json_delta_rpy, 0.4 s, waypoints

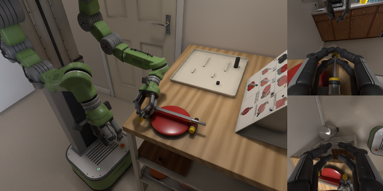R 559 -198 124, 34 0 -94, -94 0 -34, 14, tips 18 -15 147, 18 15 146, -18 14 147, -18 -15 147. L 528 -2 79, 25 -88 -41, -97 -20 -16, 0, tips 19 6 146, 18 -7 146, -18 -10 147, -18 10 147. Base. Camera 941 -424 671, -52 56 -64, 77 63 -7

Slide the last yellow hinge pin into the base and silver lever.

{"right": {"position": {"x": 0.3, "y": 1.2, "z": 0.1}, "thumb": {"thumb_x": 0.0, "thumb_y": -0.2, "thumb_z": 0.1}, "index": {"index_x": 0.0, "index_y": 0.2, "index_z": 0.3}, "middle": {"middle_x": 0.0, "middle_y": 0.3, "middle_z": 0.1}, "ring": {"ring_x": 0.0, "ring_y": -0.1, "ring_z": 0.2}}, "left": {"position": {"x": -2.8, "y": 15.4, "z": 0.0}, "thumb": {"thumb_x": 0.0, "thumb_y": -1.3, "thumb_z": -0.8}, "index": {"index_x": 0.0, "index_y": 3.5, "index_z": -0.9}, "middle": {"middle_x": 0.0, "middle_y": 6.2, "middle_z": -2.2}, "ring": {"ring_x": 0.0, "ring_y": -6.2, "ring_z": -2.2}}, "base": {"forward": -0.1, "left": -0.6, "turn_left": 0.0}}
